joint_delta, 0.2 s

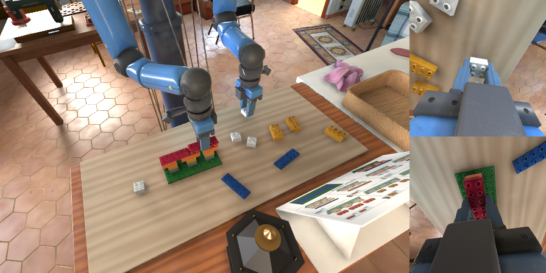R joints -23 6 101 0 -107 -64, 437 -69 898, 0 -1 -100, 100 -6 0, 31. L joints -13 -15 114 0 -99 -73, 338 158 856, 0 0 -100, -100 -7 0, 30. Torso joints 762. Base. Camera 857 -210 1432, -62 22 -75, 41 91 -7

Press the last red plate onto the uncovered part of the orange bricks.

R507498499511507491470 L500500500500500500470 B500500500
